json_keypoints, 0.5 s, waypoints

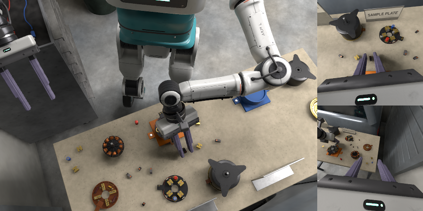R 479 -280 1113, 61 42 -67, 56 -83 0, 60. L 521 159 883, 43 31 -85, 58 -81 0, 26. Base. Camera 727 73 1788, -37 -3 -93, -11 99 1
{"right": {"points": [405.1, -330.5, 1193.3, 456.1, -247.1, 1113.0, 501.2, -313.2, 1112.9]}, "left": {"points": [469.1, 121.7, 985.0, 534.2, 140.2, 883.3, 507.7, 177.4, 883.4]}, "base": [0.0, 0.0, 0.000]}

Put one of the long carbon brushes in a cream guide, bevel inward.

{"right": {"points": [405.0, -330.7, 1193.0, 456.2, -247.4, 1112.9, 501.1, -313.0, 1112.8]}, "left": {"points": [468.9, 121.5, 984.4, 527.1, 149.8, 882.7, 514.6, 167.4, 882.7]}}
